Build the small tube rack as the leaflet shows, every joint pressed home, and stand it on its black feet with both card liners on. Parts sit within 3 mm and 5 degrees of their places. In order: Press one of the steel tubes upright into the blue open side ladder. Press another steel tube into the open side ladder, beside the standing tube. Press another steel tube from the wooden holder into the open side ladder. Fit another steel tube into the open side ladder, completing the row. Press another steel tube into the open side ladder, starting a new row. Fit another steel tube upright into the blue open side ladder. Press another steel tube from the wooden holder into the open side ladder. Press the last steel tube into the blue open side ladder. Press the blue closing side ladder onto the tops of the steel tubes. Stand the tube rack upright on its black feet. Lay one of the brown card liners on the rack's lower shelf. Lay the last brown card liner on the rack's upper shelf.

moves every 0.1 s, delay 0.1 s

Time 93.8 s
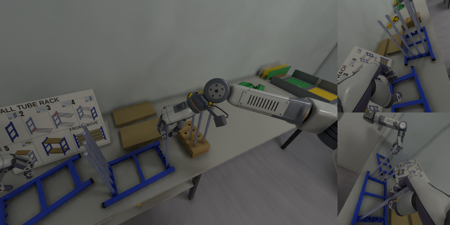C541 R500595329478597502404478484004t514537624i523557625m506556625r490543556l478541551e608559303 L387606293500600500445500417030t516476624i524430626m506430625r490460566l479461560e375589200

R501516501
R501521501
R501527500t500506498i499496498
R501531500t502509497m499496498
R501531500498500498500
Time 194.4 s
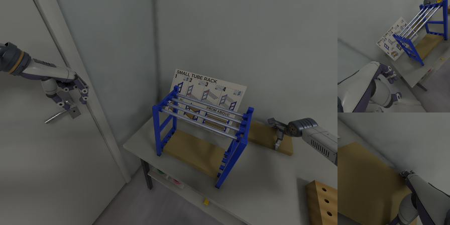C541 R647654369499600498548503588096t515463606i522631606m504631608r487631605l469625583e630582269 L429562333500600500430500429030t515476625i524431625m506431625r490460566l479460559e364540255

R477502451t499501501e520477460
R476502451i499497502e516477465
R476502451
R476502450
R476502451500498500500
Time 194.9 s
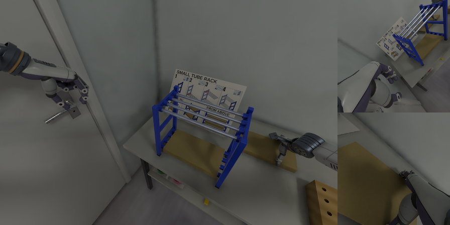C541 R637654349499600498548502588096t515464606i521630607m504631608r487631605l469625583e639571251 L428562333500600500430500429030t515476625i524431625m506431625r490460566l479460559e364540255

R474502451500496500500i500497502
R473502452500495500500
R472502452500494501500
R472502452500494501500
R472502452500493500500t501501500i500497502
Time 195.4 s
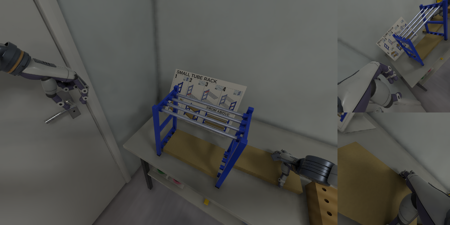C541 R624654324499600498543502590096t515464606i521630607m504631608r487631605l469625583e642558240 L429562333500600500430500429030t515476625i524431625m506431625r490460566l479460559e364540255

R472502452500494500500
R472501452500494500500t501501501
R472501453500494500500i500497502
R474501456500494500500
R475501459500494501500
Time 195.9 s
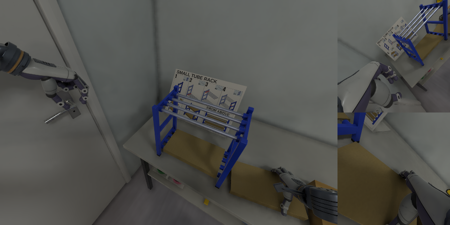C541 R611654301500600498533502594096t515463606i521630607m504631608r487631605l469625583e642547234 L429562333500600500430500429030t515476625i524431625m506431625r490460566l479460559e364540255

R478502462500495501500
R481498469500496500500
R486492477500497500500t500502502
R495482491
R506471508t500501501i500501500
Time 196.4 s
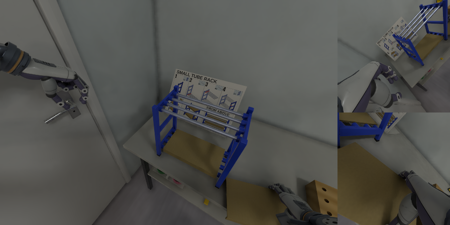C541 R602653285499600498526503596096t515463606i521629608m504631608r487631605l469625583e642542232 L428562333500600500430500429030t515476625i524431625m506431625r490460566l479460559e364540255

R512467521t500499499i500502499e493472488
R514470524
R512478520i500501499
R507488511
R502497503
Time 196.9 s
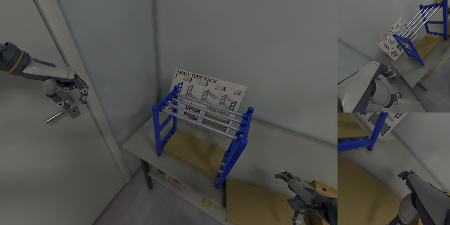C541 R605640291499600498525502597096t515464607i521629608m504631608r487631605l469625583e639530228 L429562333500600500430500429030t515476625i524431625m506431625r490460566l479460559e364540255

hold
hold
hold
R500500500 B494503500
B483510500
B471519500
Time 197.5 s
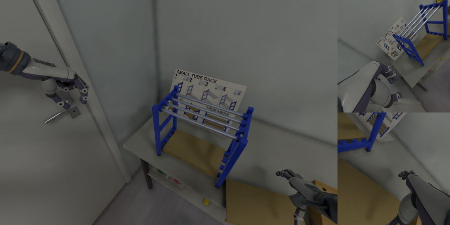C541 R606639292499600497525503597096t515464606i521629607m504631608r487631605l469625583e638529227 L428562333500600500430500429030t515476625i524431625m506431625r490460566l479460559e363540255

B460525501
B451529501
B446533501
B447534501
B450531501
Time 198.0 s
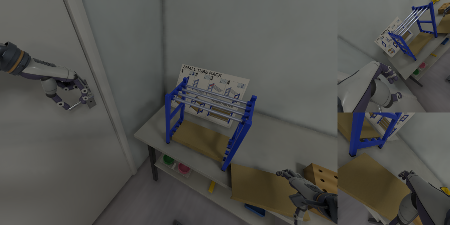C541 R606639293499600498525503597096t515464606i521629607m504631608r487631605l469625583e638529228 L428562333500600500430500429030t515476625i524431625m506431625r490460566l479460559e364540255

B457526501
B466521501
B479514500
B491506500
hold
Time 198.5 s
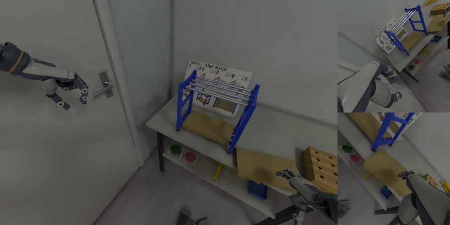C541 R606638293499600498525502597096t515464606i521629607m504631608r487631605l469625583e639529229 L429562333500600500430500429030t515476625i524431625m506431625r490460566l479460559e364540256

hold
hold
hold
hold
hold
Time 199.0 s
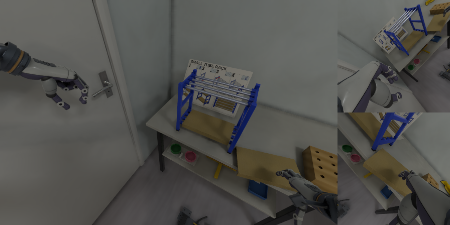C541 R606639293499600498525502597096t515464606i521629607m504631608r487631605l469625583e638529227 L428562333500600500430500429030t515476625i524431625m506431625r490460566l479460559e363540255

hold
hold
hold
hold
hold
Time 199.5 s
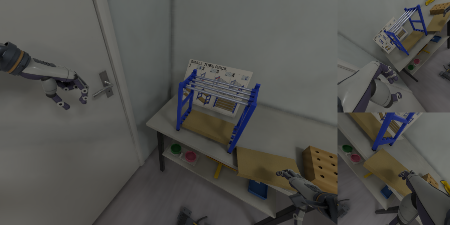C541 R606639293499600498525502597096t515464606i521629607m504631608r487631605l469625583e638529228 L428562333500600500430500429030t515476625i524431625m506431625r490460566l479460559e364540255

Rt500502502i500497503m500499501r500498501
Rt500508508i501490510m501493507r500476510l501493508
Rt501516513i502484513m502485512r500433502l503462522
Rt502519513i503484512m502480514r502421475l507426508
Rt500516509i502485508m501483511r503442452l508426471
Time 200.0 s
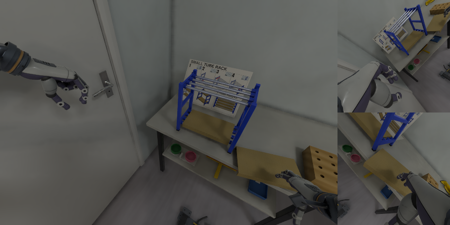C541 R606639293499600498525502597096t516472614i522621616m505623615r487598615l471612596e638529228 L428562333500600500430500429030t515476625i524431625m506431625r490460566l479460559e364540255

Rt499509504m501490505l506457458
Rl502491471
Rm500499500l501499492
R500500500500499500500t500506501i500495501m500494500r500500498l501500495
R498499502500494500500t500512501i500488501m500487500r500500499
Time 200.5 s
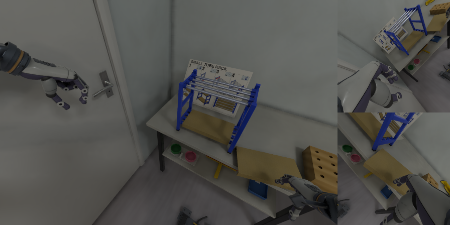C541 R606639293499600498525502597096t515488623i524606624m506606625r490540567l478539563e638529228 L428562333500600500430500429030t515476625i524431625m506431625r490460566l479460559e364540255

R496498504499488500500t500514501i500489500m500487500
R494498506499483500500t500513500i500492499m500487500
R493498507499480500500t500513500i500491499m500487500
R493498507499479500500t500513500i500488500m500488500
R493497507499478500500t500512500i500488500m500488500
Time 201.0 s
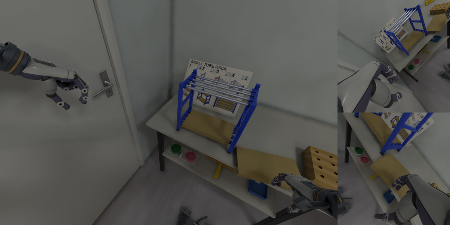C541 R604638294500600496505504600066t515507624i524589625m506587625r490540566l479539560e638527229 L428562333500600500430500429030t515476625i524431625m506431625r490460566l479460559e364540255

R494497507500479500500t500501500i500499500m500500501
R493497507500479500500t501514498i499493499m500493499r500500499l500500498
R493497507500479500500t500502500i500495500m500496500r500499500l500500499
R493498506500478500500t499502500r500500501
R494498506500478500500t500512498i500494500m500494499r500500499
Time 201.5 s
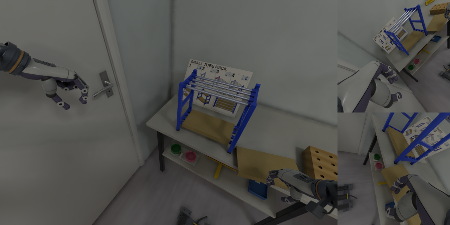C541 R601637298502600496469505595038t516522624i523576625m506575625r490540565l479539559e637523235 L428562333500600500430500429030t515476625i524431625m506431625r490460566l479460559e364540255

R494498506501478500500t500499500i500499500m500500501r500501500l500500501
R494498506501479500500m500501500
R494498506500479500500r500500501
R496501505499479500500m500501500
R497503504499479500500
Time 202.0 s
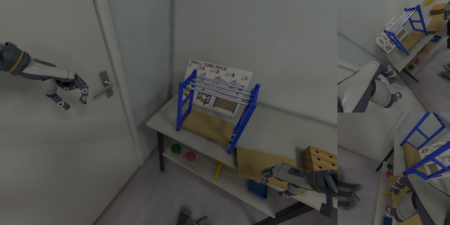C541 R598636301504600498437504577038t515520624i524574625m506574625r490540566l478539560e634519244 L428562333500600500430500429030t515476625i524431625m506431625r490460566l479460559e364540255

R499505503499478500500
R499506503498479500500
R500508502498479501500e499508518
R501508502499480502500e502512513
R502508501502487505500e509519496
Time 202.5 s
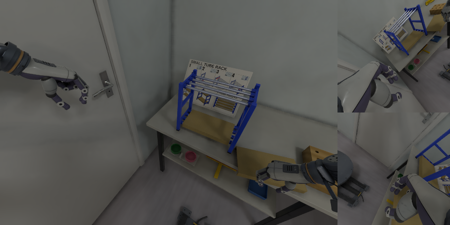C541 R597638302505600496413506550040t515519624i524574625m506574625r490540566l478539560e632520255 L428562333500600500430500429030t515476625i524431625m506431625r490460566l479460559e364540255

R503507500505495509500e515526480
R503506499508504513500e518531466
R503504499510509514500
R502504498510512515500
R502504499510512515500
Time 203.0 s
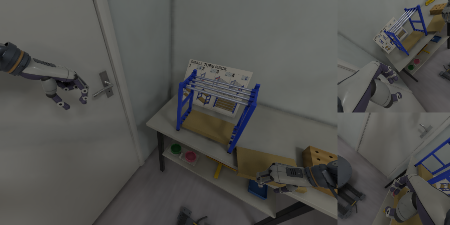C541 R598641303490599506411488544040t515519624i524574625m506574625r490540566l478539560e639532245 L428562333500600500430500429030t515476625i524431625m506431625r490460566l479460559e363540255

R502504499510512514500
R502505499510512514500
R502505498510512514500
R502505498511512514500
R502505498512512513500
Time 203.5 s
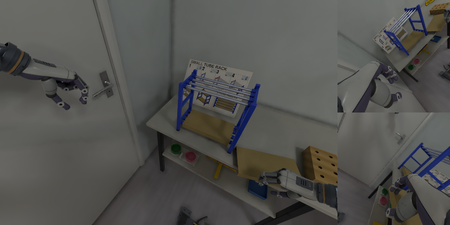C541 R598643303469591526428459556040t515519624i524574625m506574625r490540566l478539560e641542236 L428562333500600500430500429030t515476625i524431625m506431625r490460566l479460559e364540255

R501506499512512513500
R501506499512513512500
R501506499513513511500
R501507498514513511500
R501507498514513511500
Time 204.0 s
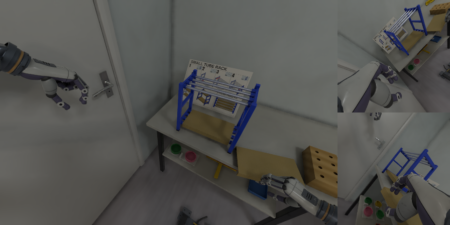C541 R598645303459575551452434557040t515519624i524574625m506574625r490540566l478539560e642552236 L428562333500600500430500429030t515476625i524431625m506431625r490460566l479460559e364540255

R501507498513513510500
R500507499514513510500
R499507499514513509500
R499508499515513508500
R499508499515514506500
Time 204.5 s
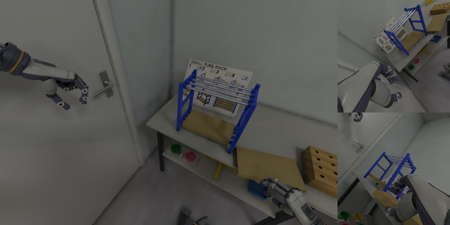C541 R598647303461553576477415547040t515519624i524574625m506574625r490540566l478539560e641567237 L428562333500600500430500429030t515476625i524431625m506431625r490460566l479460559e364540255

R498509500515514505500
R498509500515514505500
R498509500515515504500
R498510500515515503500
R499510501514515501500
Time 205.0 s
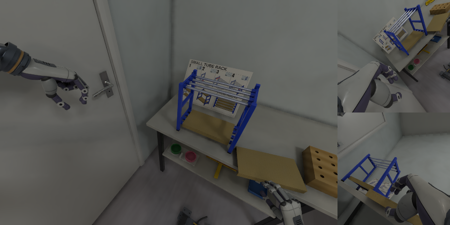C541 R599650304475530592493405529040t515519624i524574625m506574625r490540566l478539560e636586237 L428562333500600500430500429030t515476625i524431625m506431625r490460566l479460559e364540255

R499509501513514501500
R499506501510511501500
R499504500506506500500
R499501500
R500500500
